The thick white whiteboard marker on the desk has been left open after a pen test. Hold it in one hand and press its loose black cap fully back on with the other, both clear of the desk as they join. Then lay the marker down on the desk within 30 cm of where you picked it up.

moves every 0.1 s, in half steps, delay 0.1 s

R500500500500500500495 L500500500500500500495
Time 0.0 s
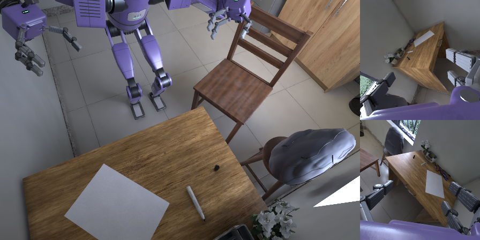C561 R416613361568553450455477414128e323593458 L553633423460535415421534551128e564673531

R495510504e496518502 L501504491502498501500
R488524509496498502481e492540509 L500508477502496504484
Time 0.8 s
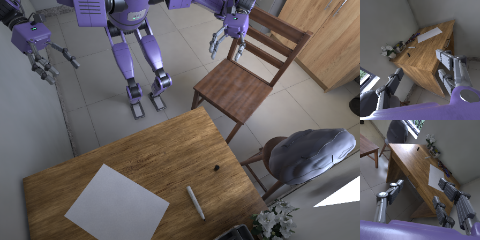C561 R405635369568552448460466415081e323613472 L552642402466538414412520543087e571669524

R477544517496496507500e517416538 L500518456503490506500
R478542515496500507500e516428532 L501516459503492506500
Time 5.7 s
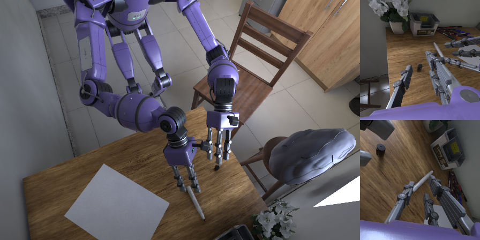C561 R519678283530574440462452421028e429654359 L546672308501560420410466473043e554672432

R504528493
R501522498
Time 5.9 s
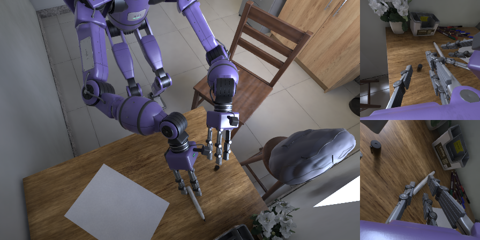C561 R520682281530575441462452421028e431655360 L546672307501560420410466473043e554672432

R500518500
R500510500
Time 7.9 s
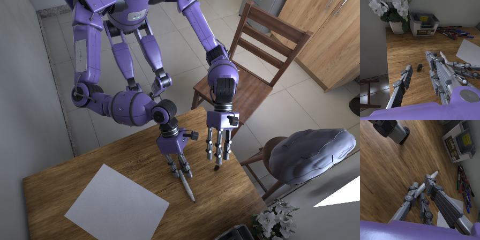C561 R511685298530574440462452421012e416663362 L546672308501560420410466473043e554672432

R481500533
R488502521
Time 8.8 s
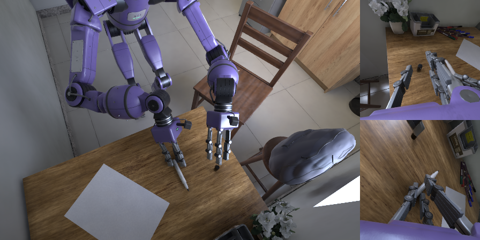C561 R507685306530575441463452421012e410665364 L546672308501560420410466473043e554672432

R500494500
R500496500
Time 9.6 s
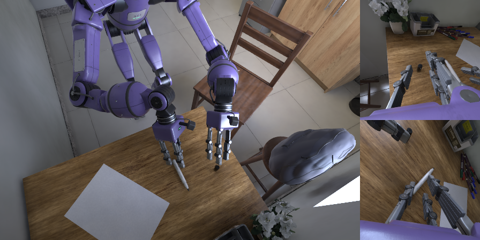C561 R506677306522582448451463421028e417660361 L546672308501560420410466473043e554672432

R498500496521528500500e523460483
R499500497522528499504e525462484
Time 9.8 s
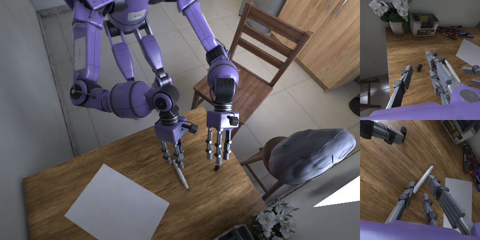C561 R506677306518585451445467423030e420655359 L546672308501560420410466473043e554672432

R498498499522530499500e524462486
R498496499522530499500e527464490
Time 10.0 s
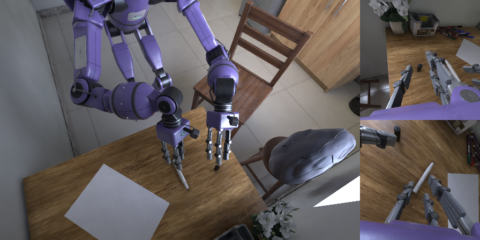C561 R506678306514589456437474427034e422651357 L546672308501560420410466473043e554672432

R499498497522528499500
R499500497521528500503
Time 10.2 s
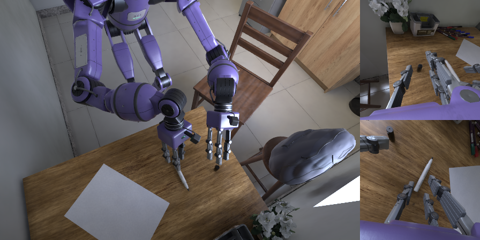C561 R506677306508593464427481435034e425647356 L546672308501560420410466473043e554672432

R501500498521530500500e530476496
R501498498519530499500e525468493
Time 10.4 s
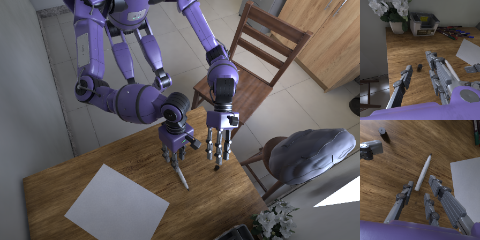C561 R506677305506595469422485440037e429646356 L546672308501560420410466473043e554672432

R498496496519530499500
R499498497522528499504
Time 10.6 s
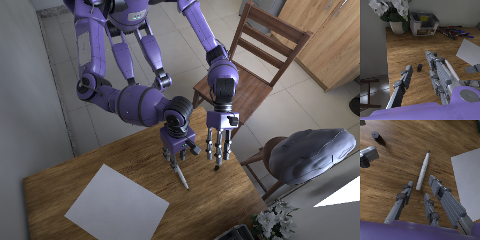C561 R506677305502597477414490451037e432642355 L546672308501560420410466473043e554672432

R501500498522528499500
R501500498519528499500
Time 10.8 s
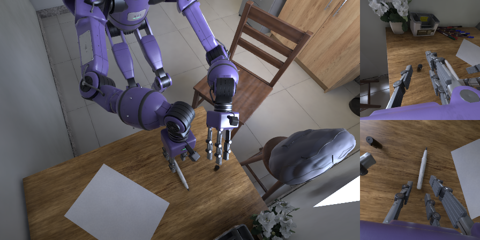C561 R506677305501599486409495460041e435640355 L546672308501560420410466473043e554672432

R500498500516526500500
R500498500514520499500
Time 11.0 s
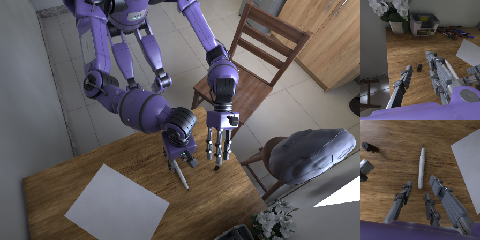C561 R506677305500600491406497467041e439638356 L546672307501560420410466473043e554672432

R499498497510514499500
R501500498504508500500
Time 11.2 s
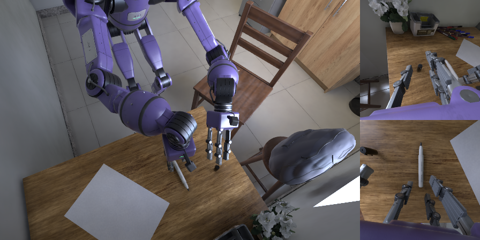C561 R506676305500600498403500476041e441637356 L546672308501560420410466473043e554672432

R500500500502504501500
hold
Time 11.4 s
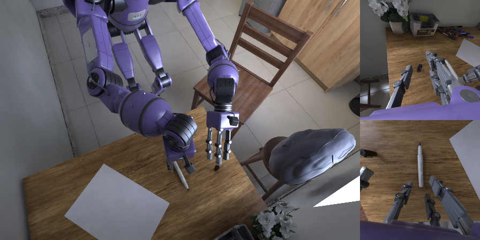C561 R506676305500600500402500479041e442636356 L546672308501560420410466473043e554672432

hold
hold
R500500500501502498500
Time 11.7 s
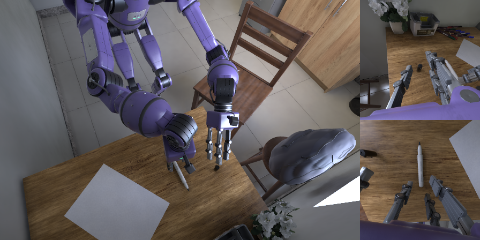C561 R506676305500600500402500479041e442636356 L546672308501560420410466473043e554672432

hold
R500500500500500500500
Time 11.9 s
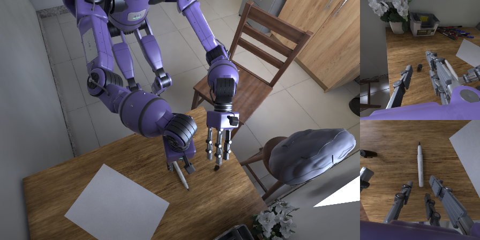C561 R506676305500600500402500480041e442636356 L546672308501560420410466473043e554672432

hold
R500502500 L501502498
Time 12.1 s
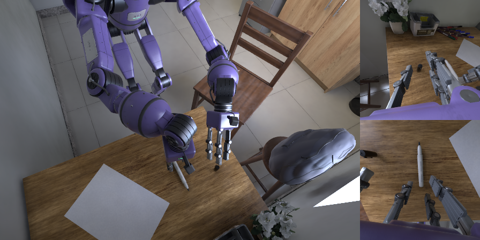C561 R506676305500600500402500480041e442636356 L546672308501560420410466473043e554672432

R500514500 L502512489
R500526500 L500526479
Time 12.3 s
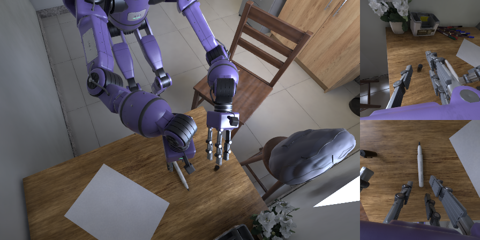C561 R506677305500600500402500480041e442636356 L546672307501560420410466473043e554672432

R500538500 L501536470
R500542500 L502540469
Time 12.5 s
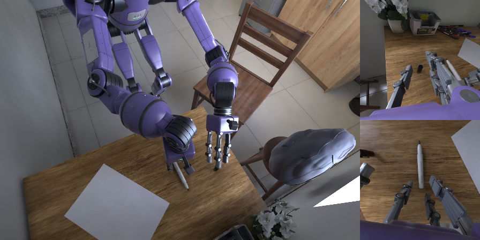C561 R506680305500600500402500479041e442637356 L546676304501560420410466473043e553672431

R499534502 L502532473
R500524500 L499522481
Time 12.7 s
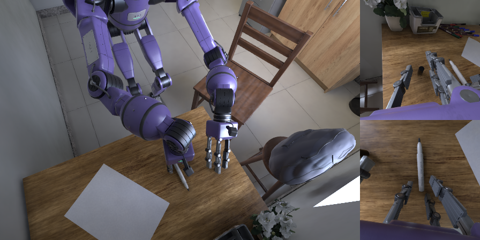C561 R506685305500600500402500479041e442639357 L546680301501561420410466473043e551672430

R500512500 L501510491
hold
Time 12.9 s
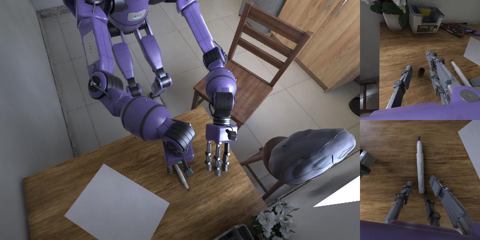C561 R506687305500600500402500479041e441641357 L546682299501560420410466473043e550672429

hold
R500500500500500500469 L500500500500500500468
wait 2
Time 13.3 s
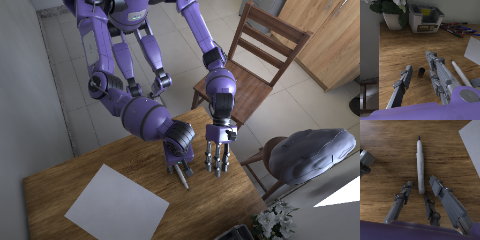C561 R506687305500600500402500479041e441641357 L546682299501560420410466473043e550672428

hold
hold
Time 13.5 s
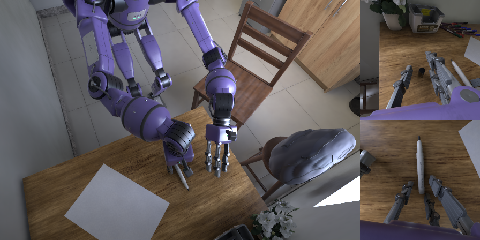C561 R506687305500600500402500479039e441641357 L546682299501560420410466473043e550672428

hold
hold
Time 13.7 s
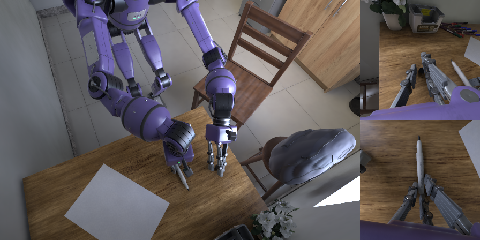C561 R506687305500600500402500479012e441641357 L546682299501560420410466473019e550672428

L500500500500500500496
R500498500500500500497
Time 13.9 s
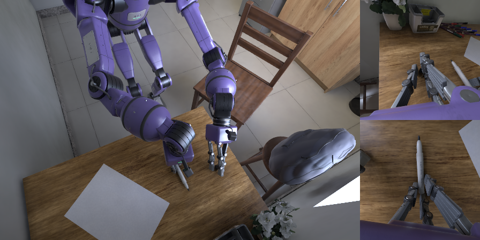C561 R506687305500600500402500479012e441641357 L546682299501560420410466473013e550672428

R500498500500500500497
R500500500500500500497
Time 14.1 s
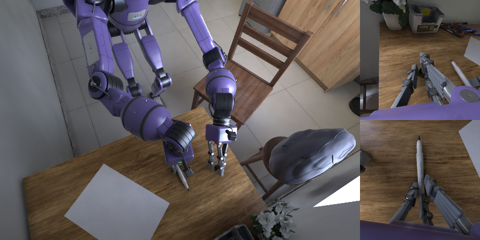C561 R506687305500600500402500479012e441641357 L546682299501560420410466473013e550672428

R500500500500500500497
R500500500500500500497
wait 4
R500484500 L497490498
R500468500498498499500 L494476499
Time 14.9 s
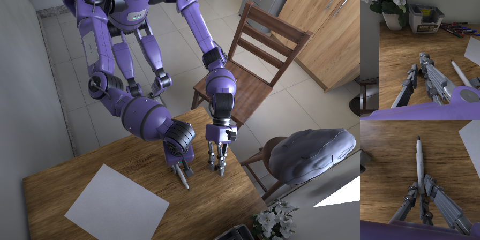C561 R506687305500600500402500479012e441641357 L546682299501560420410466473013e550672428

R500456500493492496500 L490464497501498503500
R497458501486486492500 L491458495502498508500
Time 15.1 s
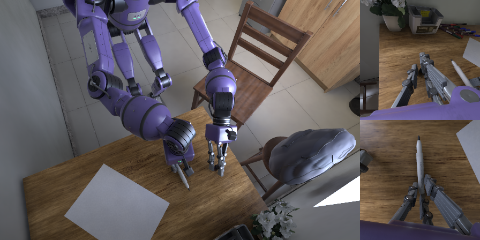C561 R506683305500600499402500479012e441639357 L546680299501560420410466473013e550671428

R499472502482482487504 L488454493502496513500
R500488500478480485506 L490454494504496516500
